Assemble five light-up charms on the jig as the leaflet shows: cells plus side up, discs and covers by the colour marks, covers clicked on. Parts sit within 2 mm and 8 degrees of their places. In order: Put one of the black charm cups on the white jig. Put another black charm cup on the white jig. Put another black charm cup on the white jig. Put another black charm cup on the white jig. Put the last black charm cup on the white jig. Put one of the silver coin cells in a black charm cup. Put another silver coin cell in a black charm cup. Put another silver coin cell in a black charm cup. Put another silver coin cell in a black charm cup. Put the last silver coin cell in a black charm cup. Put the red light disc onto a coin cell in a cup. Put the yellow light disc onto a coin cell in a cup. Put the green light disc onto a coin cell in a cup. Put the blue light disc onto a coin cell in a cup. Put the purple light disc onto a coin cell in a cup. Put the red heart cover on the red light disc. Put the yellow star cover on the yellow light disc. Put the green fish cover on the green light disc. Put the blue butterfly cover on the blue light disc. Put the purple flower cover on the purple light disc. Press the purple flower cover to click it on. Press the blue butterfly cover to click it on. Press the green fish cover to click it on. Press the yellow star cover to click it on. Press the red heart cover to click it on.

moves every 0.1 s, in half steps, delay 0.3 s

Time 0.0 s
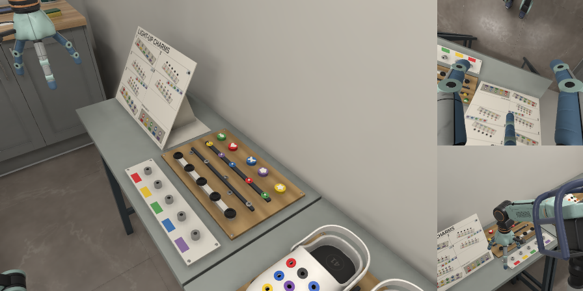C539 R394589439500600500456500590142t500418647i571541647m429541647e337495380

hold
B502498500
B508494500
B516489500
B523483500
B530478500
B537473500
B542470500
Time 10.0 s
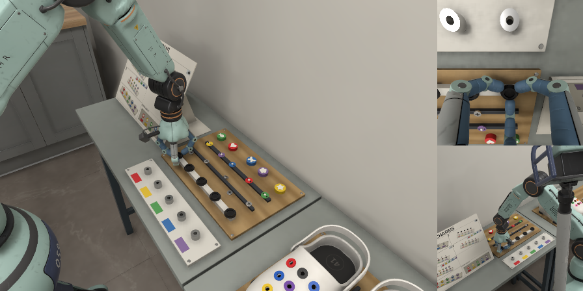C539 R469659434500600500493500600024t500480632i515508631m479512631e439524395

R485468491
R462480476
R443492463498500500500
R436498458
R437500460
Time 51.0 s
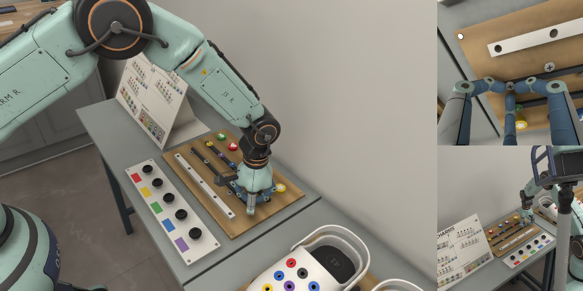C539 R523661387500600500518500598015t500484632i514508632m487507633e465535368

Rm505497499
Rm505497500
Rt500501500i499500500m501500499
Ri498499500m500500499
R500498500t500502499m500500498
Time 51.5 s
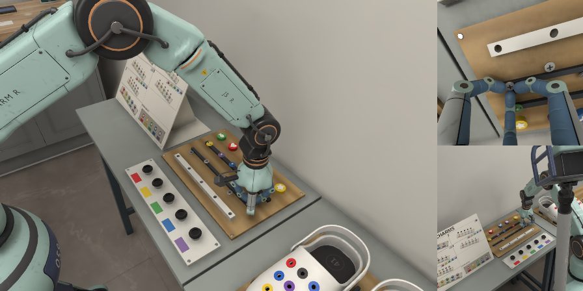C539 R523661387500600500518500598010t500483632i514508632m494503633e465535368

R500494500t500502500i498498499
R500480500
R498468498
R494462495
R485464491
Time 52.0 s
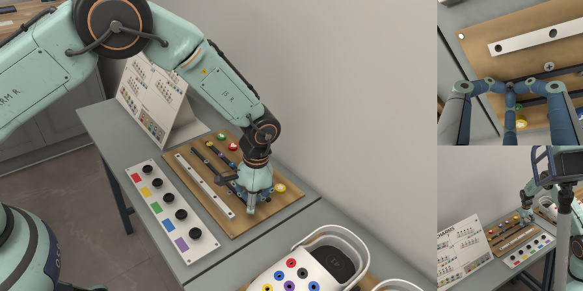C539 R523659387500600500518500598009t500484632i513508632m495503631e465534368

R460476474
R436488458
R417496444500498500500
R407500439
R411502441498498502500
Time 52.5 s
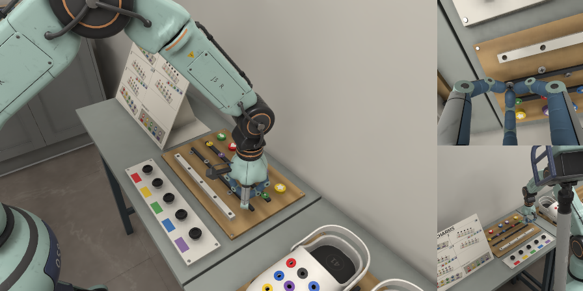C539 R515651382501600500518500598009t500484633i513508632m495503631e459524365

R424502451498498502500
R451502467
R475502484500498500500
hold
R498500498
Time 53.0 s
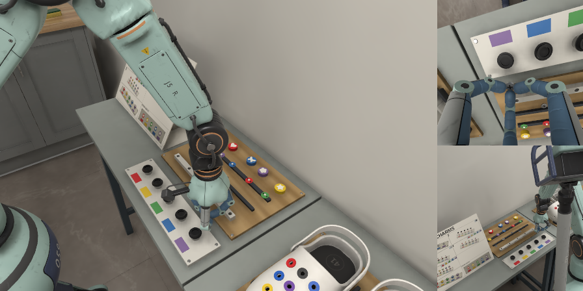C539 R495651368501600500516500599009t500484633i513508632m495503631e452514359

hold
R500500500t500502498i500498500
R500500500
R492502495
R485506491
R483514488
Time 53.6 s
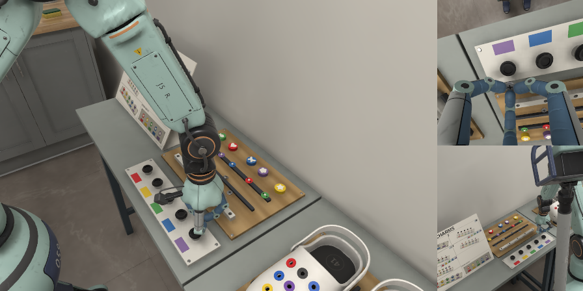C539 R493652367501600500515500599009t500484633i513508632m495503631e451513358

R485518491
R489520493
R496518498
R500512500
R502506500
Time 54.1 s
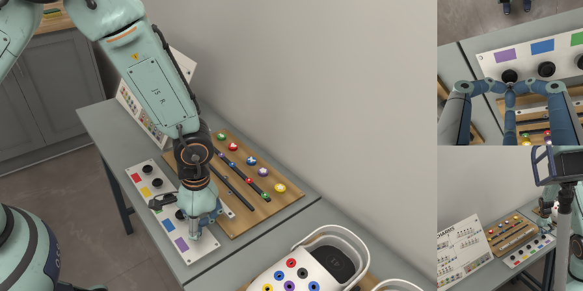C539 R490654365501600500515500599009t500484632i513508633m495503631e451513358

R500502500
hold
hold
Rt500501500i498497498
Ri499498499
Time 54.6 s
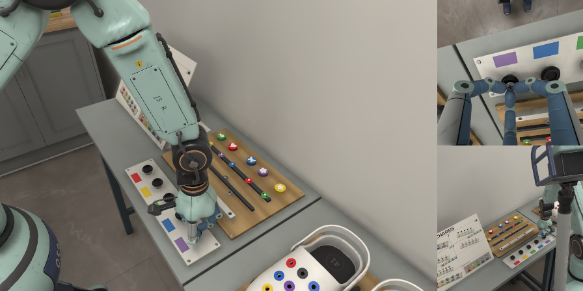C539 R490657364501600500515500599009t500484632i513508633m495503631e453515358

Ri499499500
Rt500499500i501501500m499501500
Rt500497500i503502500m497502500
Rt500494500i505503500m495503500
Rt500493500i506503500m487507501
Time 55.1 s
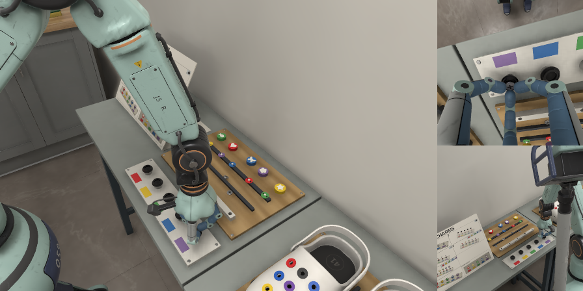C539 R490657364501600500515500599009t500484632i514508633m495503631e453515358

Rt500496500
hold
Rm496502501
Rm498501501
hold
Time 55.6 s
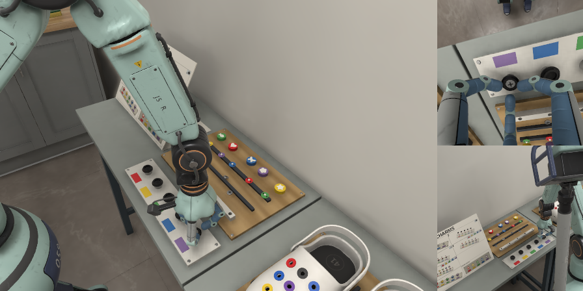C539 R490657364501600500515500599026t500477632i519511633m485509631e453515358

R500498500
R500494500
R500488500
R500480502
R503476506
R509476513500498502500
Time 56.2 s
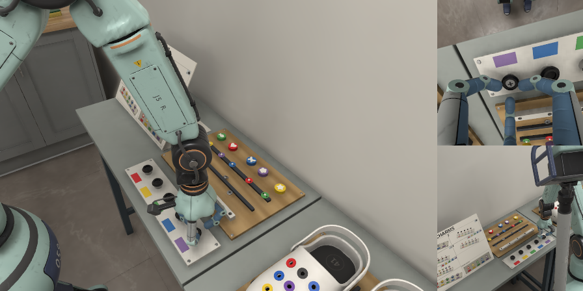C539 R490657364501600500515500599030t500477632i520512633m481511632e452515358

R521484532500496502500
R533492553500494500500
R543498572500492500500
R551502581500490500500
R554506585500488500500
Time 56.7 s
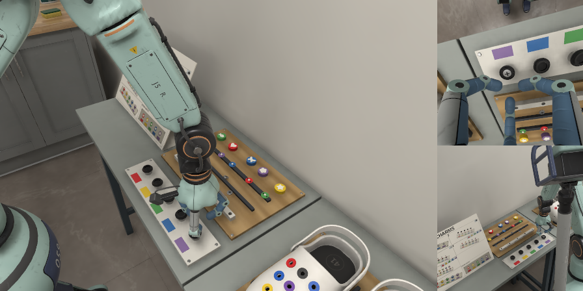C539 R492651368500600500514500599030t500477632i520512633m481511632e450512359

R552508583500490500500
R545508575502492500500
R538508564502492498500
R526506543502494498500
R514502521
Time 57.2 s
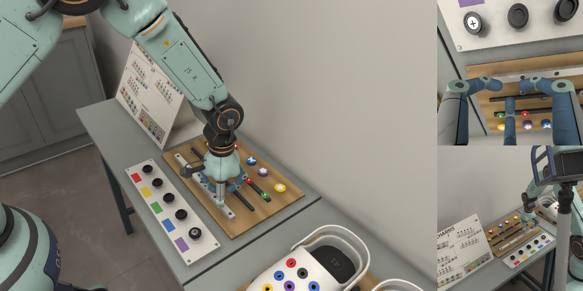C539 R505652389500600499505501600030t500477632i520512633m481511632e454521369

hold
hold
hold
hold
R500506500i499499499
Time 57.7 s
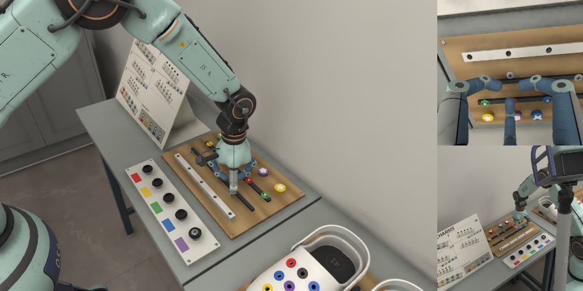C539 R511653400500600500501500600030t500477632i520512633m481511632e457526374

R500512500t500502500i497498499m502499499
R500524500t500500501i499500500m501500500
R500534500t500502500i498499499m502499499
R500536500t500499500i500500501m500500501
R500532500t500502499i498499499m502499499
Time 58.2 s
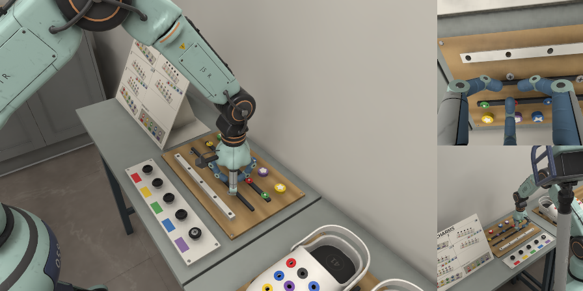C539 R511655400500600500501500600027t500478632i519511632m481511632e457527374

R500522500t500501500i500500501m500500501
R500510500
R500504500
hold
hold
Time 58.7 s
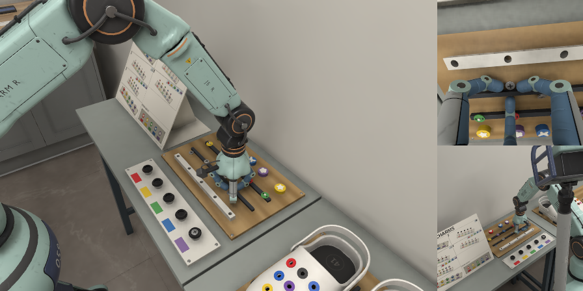C539 R511663400500600500501500600025t500479632i518510632m482510632e460532376

Rt500504500i496498500m504498500
hold
Rt500504500i496498500m504498500
Rt500504500i496498500m504498500
Ri496498500m504498500
Rt500500499i499499499m501499499
Ri498499498m501499498
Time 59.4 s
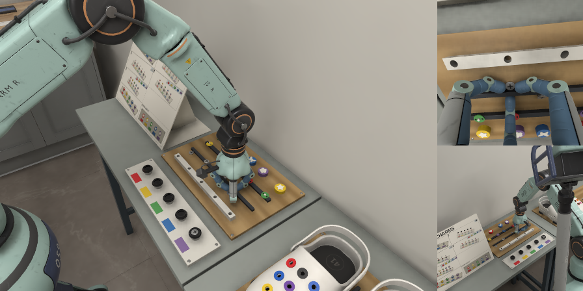C539 R511663400500600500501500600017t500483632i515509632m486508632e461532376

hold
R498502498i498499499m501499499
R496498496
R496496496
R498494498
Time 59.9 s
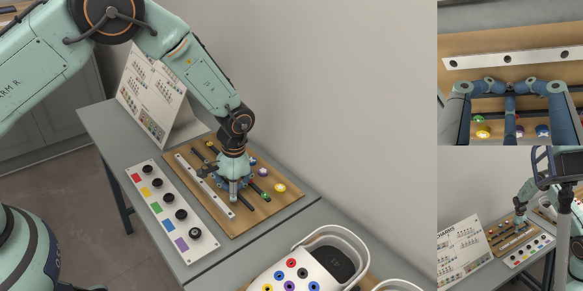C539 R511663400500600500501500600016t500484632i514508632m487508632e461532376

R498484500
R498468500
R496458498
R492456495
R477464486500502500500
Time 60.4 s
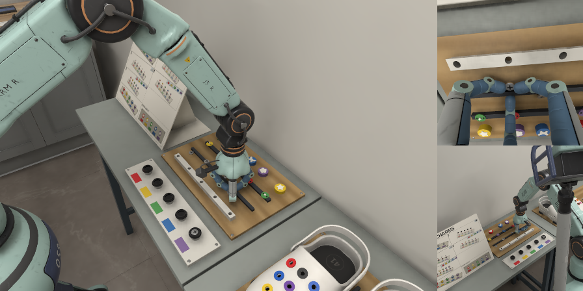C539 R510661399500600500501500600016t500483632i513508632m486509632e460531375

R453478469498504500500
R434490456498506500500
R419498446500506502500
R417502444500508502500
R426502449500508500500
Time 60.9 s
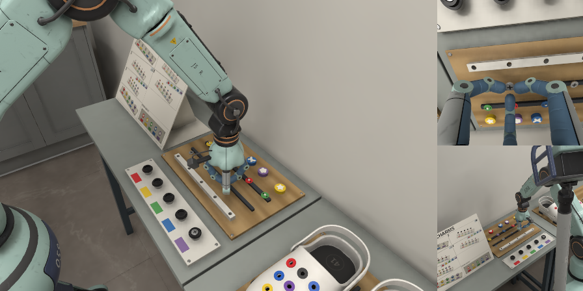C539 R505652396501600500503500600015t500483632i513508632m487507631e454522372

R445502465
R468502481500502502500
R487502491
hold
Rt500501500i500498500m501500500
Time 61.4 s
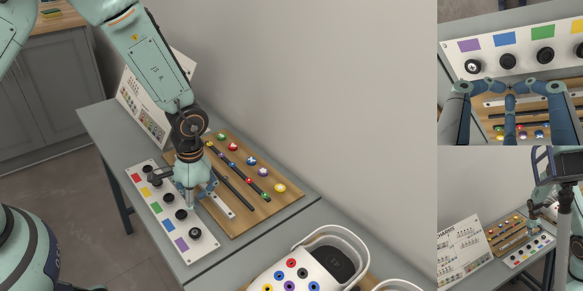C539 R485651382501600500508500600015t500483632i513508632m488507631e446511366

R500500500
hold
R496500498
R489504493
R483510490
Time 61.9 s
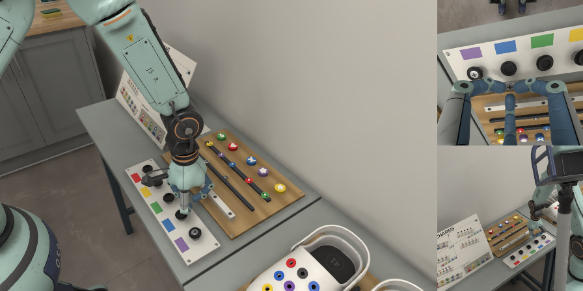C539 R484652381500600500509500600015t500483632i514508632m488507631e446511366

R481516488
R487520491
R492520495
R498516500
R500510500
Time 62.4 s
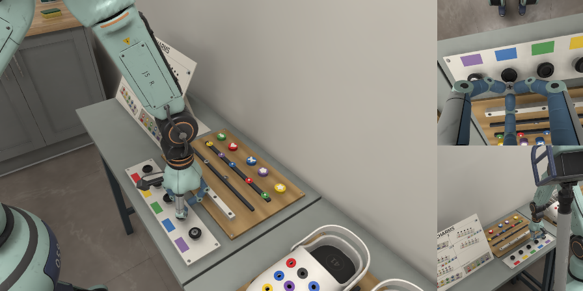C539 R481654379500600500509500600015t500483632i514507632m488507631e446512366

R502504500
hold
hold
hold
Ri500499500
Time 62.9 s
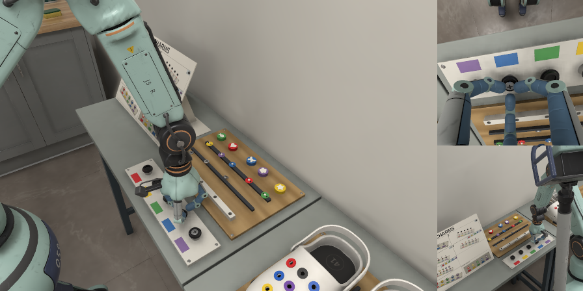C539 R480657379500600500509500600015t500483632i514507632m488507631e449514366

Rt500499500i501501500m499501500
Rt500496500i503502500m497502500
Rt500494500i505503500m495503500
Ri505503500m494503501
Rm495503501
Rm496502501
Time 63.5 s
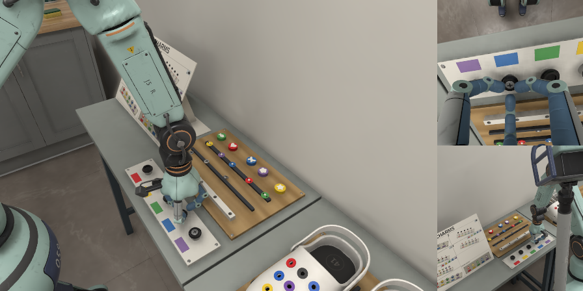C539 R480657379500600500509500600019t500481632i515508632m487508631e449514366

hold
R500498500
R500494500
R500486500
R500480502
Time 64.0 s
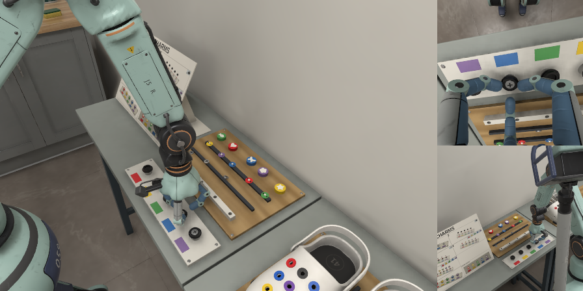C539 R480657379500600500509500600029t500477632i520511632m481511632e449514366

R503476506500496500500
R511478513500486500500
R527484533500466500500
R543492554500446500500
R556498571500430500500
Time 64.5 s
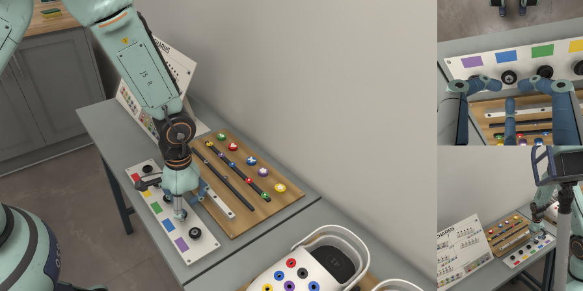C539 R480652380500600500506500600029t500477632i520511632m480512632e446511366

R563500578500420500500
R567500583500414500500
R565502582500416500500
R559502574502424500500
R550500563502436500500
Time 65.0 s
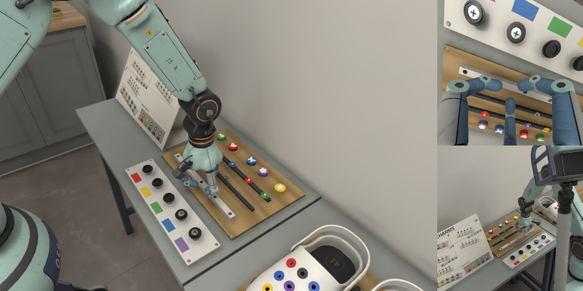C539 R494651397500600499449501586029t500477632i520511632m480512632e448516372

R532500541502458500500
R516500522500478498500
R505500509500492498500
R502500502
hold
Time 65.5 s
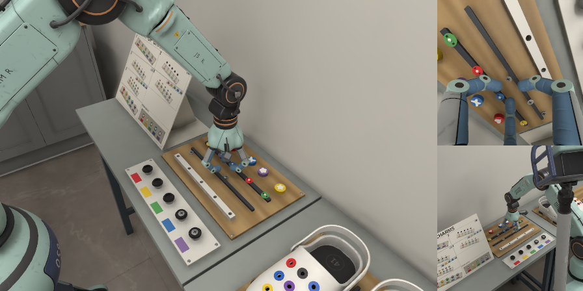C539 R506651413500600499411500545029t500477632i520511632m480512632e454527380

hold
R500504498t500506500i496498500m504498500
R500508498
R500520500i496498500m504498500
R500530500t500500499i498499499m501499499
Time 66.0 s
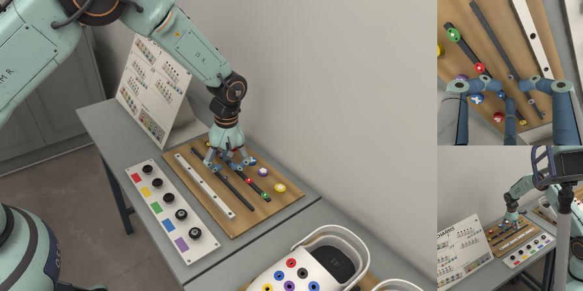C539 R507651414500600499410501543029t500477632i520511632m480512632e454527381

R500534500500498500500t500500499i498499499m502499499
R502532500t500499500
R500522500t500501500
R500512498i499500500m501499500
R500506500m501499500
